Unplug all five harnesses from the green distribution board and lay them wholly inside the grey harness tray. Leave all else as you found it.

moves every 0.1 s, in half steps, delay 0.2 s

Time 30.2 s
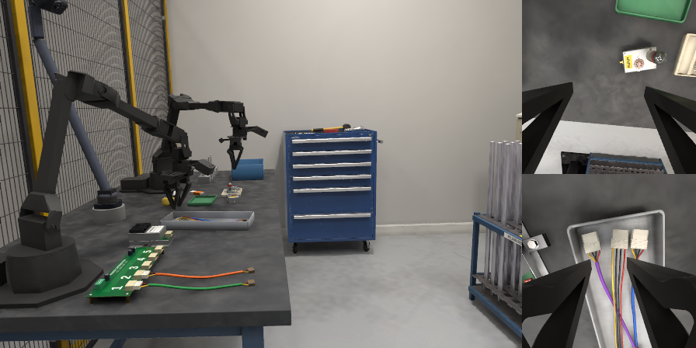C510 R437565525490599501523502597033 L477550586498600502502498600066

R508484352507492503500
R509488354507494503500
R506492352507494503500
R506494352505494503500
R506496352505492503500
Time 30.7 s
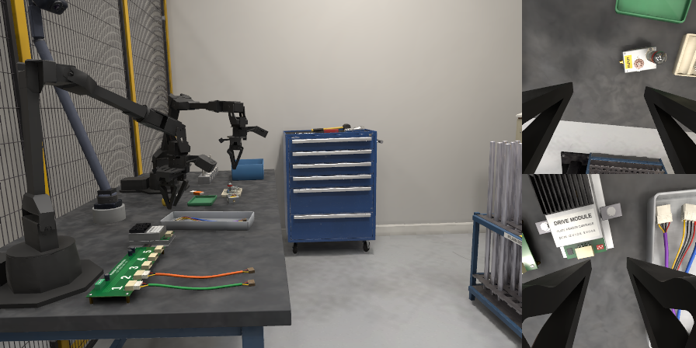C510 R439562496486599501515501599033 L477550586498600502502498600066

R508496352505494503500
R508496352503492504500
R508496350502494502500
R506498350500492502500
R506500350500494502500
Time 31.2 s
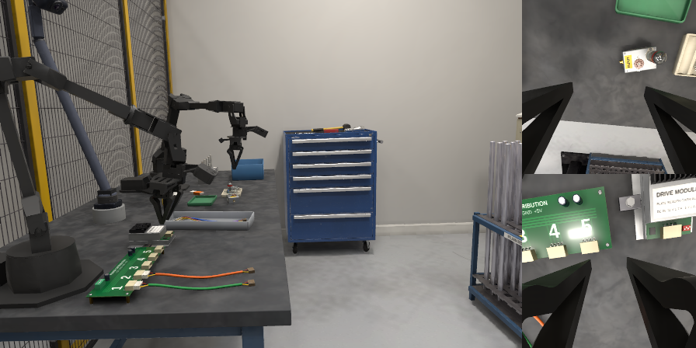C510 R441563466481598503508499600033 L477550586498600502502499600066

R505512355501494504500
R503526367501494504500
R499546400501496504500
R498558437
R498546470
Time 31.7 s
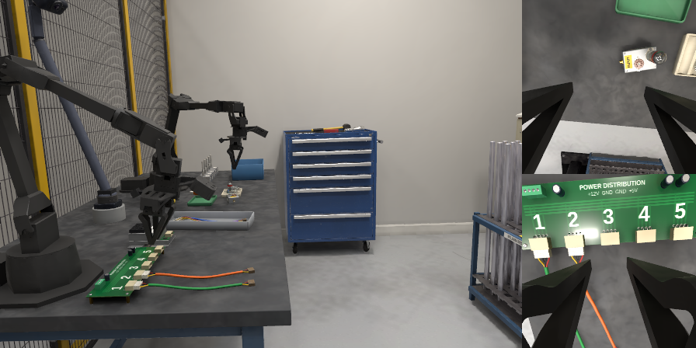C510 R443567436478597503502498600033 L477550586498600502502499600066

hold
R499510496
hold
R502502498
R501510496498498500500
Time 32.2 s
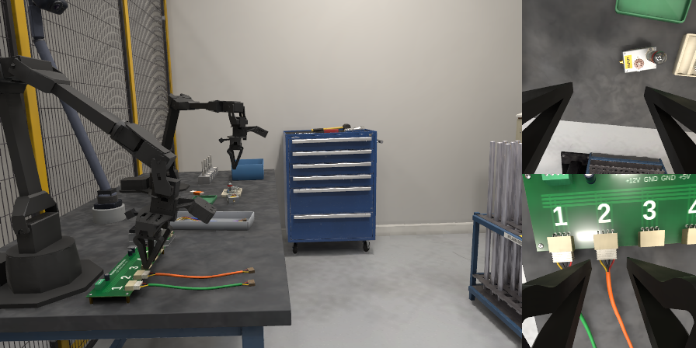C510 R442573432477597503502498600033 L477550586498600502502499600066

R501522494
R501532496
R502538498
R500536498
R500528498
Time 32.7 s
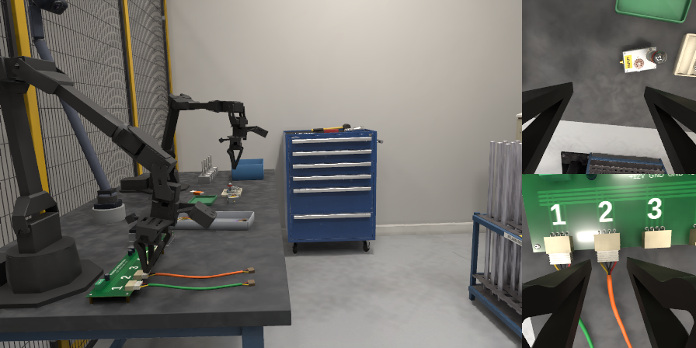C510 R442577432476597502502499600033 L477550586498600502502499600066

R502518500
hold
hold
hold
hold
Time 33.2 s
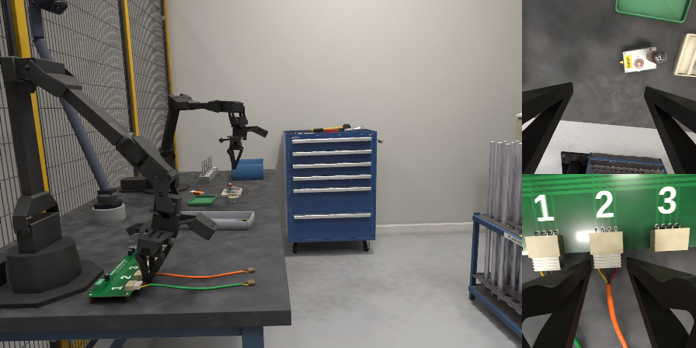C510 R442581432477597502502499600033 L477550586498600502502499600066

R500502498500500500467
hold
hold
hold
hold
hold
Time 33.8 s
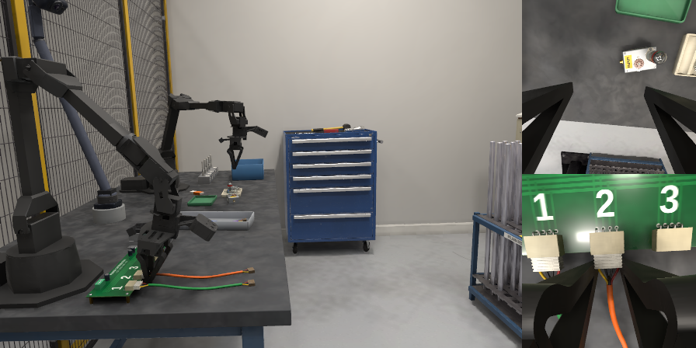C510 R442581432476597502502499600019 L477550586498600501502499600066

R516494499500500492500
R531488500501500485500
R541484500501500482500
R549480501500500480500
R555480500500500478500
R561478500499500476500
R565478500
R567476501499500476500
R569476501
R569478501
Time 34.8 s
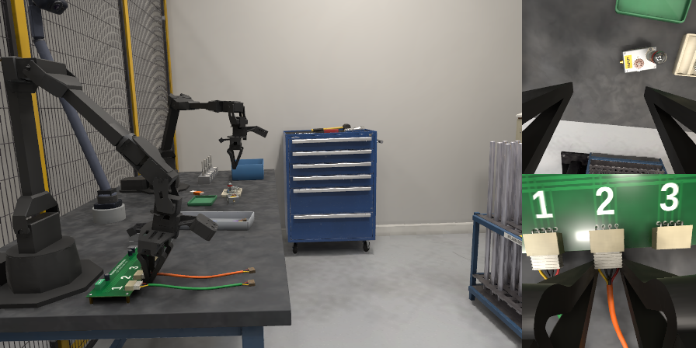C510 R443581432478597502502498600019 L477550586498600501502499600066

R553482502
hold
hold
hold
R510474500501502496500
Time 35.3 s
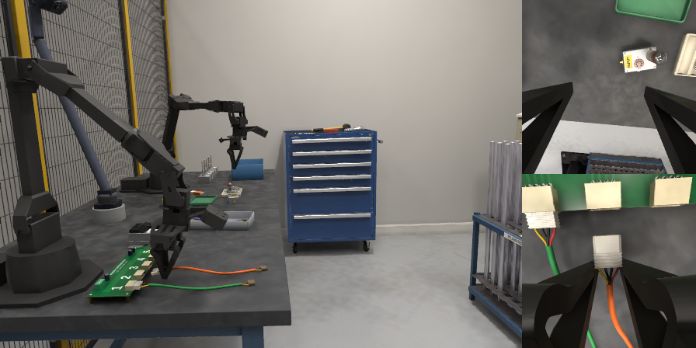C510 R451579432485599502501498600019 L477550586498600501502499600066

R510450500501504496500
R511414502501508494500
R511382506498512492500
R512364518498516492500
R509356535498516492500
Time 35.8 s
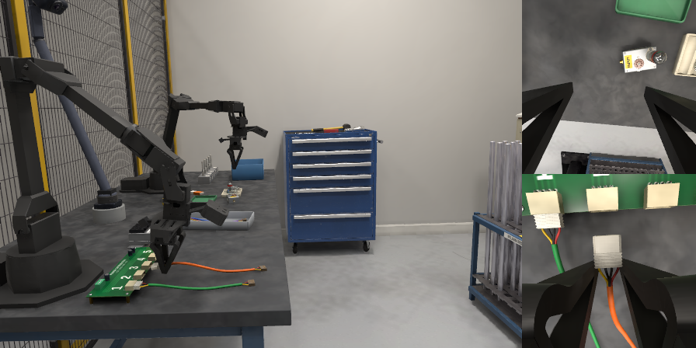C510 R451573432485599503503498600019 L477550586498600501502499600066

R509358555498514492500
R508362572500514490500
R509374590500514492500
R508388604500514492500
R509408620500512492500
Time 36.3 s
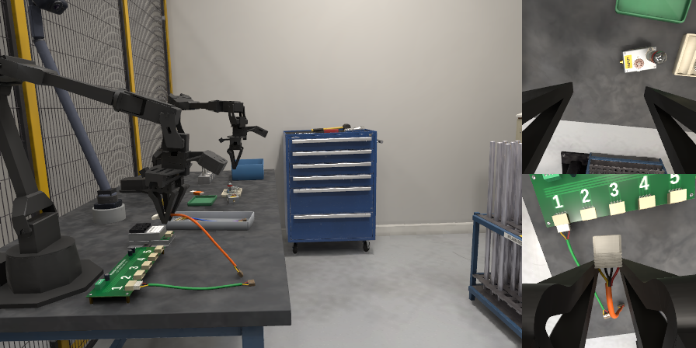C510 R452548440487599503516499599019 L477550586498600501502499600066

R507424631500512492500
R506446639500512492500
R507466643501512494500
R508480647501512494500
R508484647501512496500
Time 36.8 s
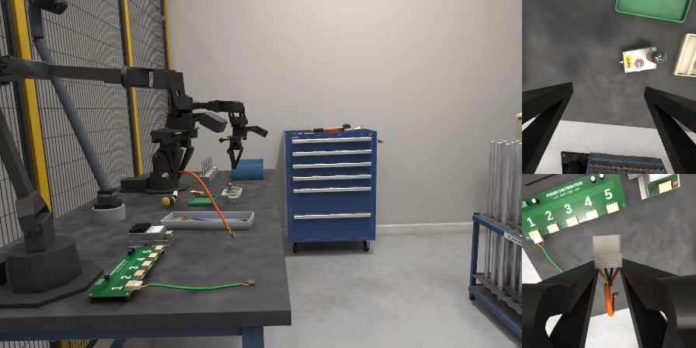C510 R452533468491600503528500596019 L477550586498600501502499600066

R508486649503510495500
R510486649503508495500
R510488649
R510488649503502495500
R507488641
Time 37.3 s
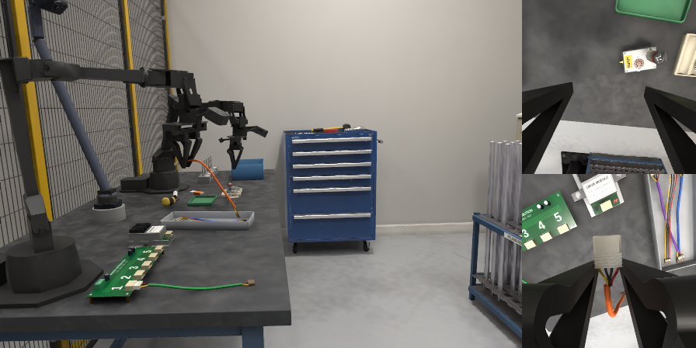C510 R453532494492600503536500593019 L477550586498600501502499600066

R505490633
R505496619
R506506605
R505526589
R502546573
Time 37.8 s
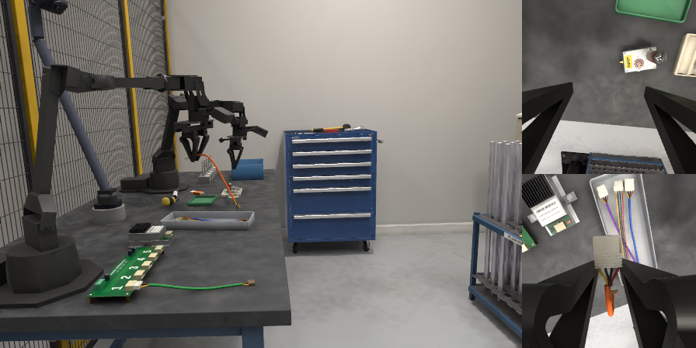C510 R454533520493600503536500593019 L477550586498600501502499600066

R491570557504500499500
R478588547
R456604535
R436614529
R427614524
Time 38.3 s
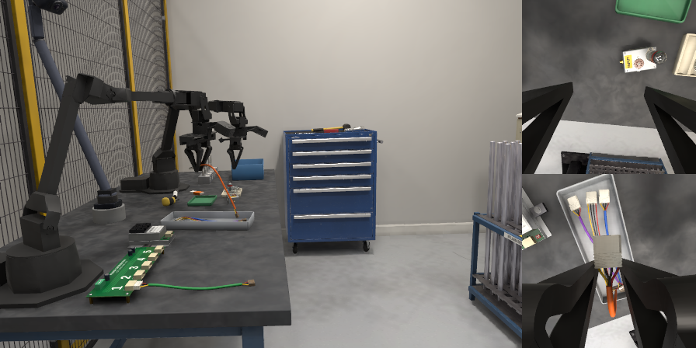C510 R452549533493600503537500593019 L477550586498600501502499600066

R428610520504500501500
R446598515
R465584509
R483562505
R493540503
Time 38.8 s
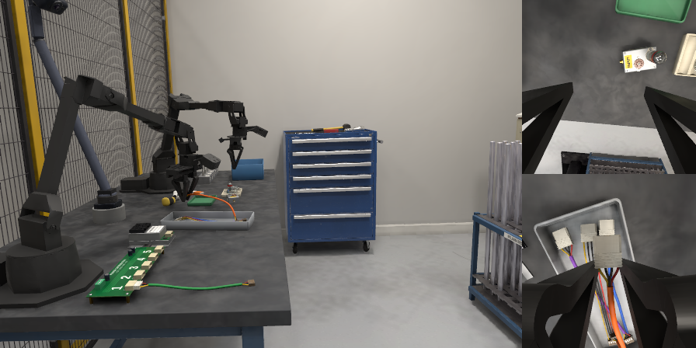C510 R440570536492600504536499593019 L477550586498600501502499600066

hold
R499506504
hold
hold
R499496504502500500510
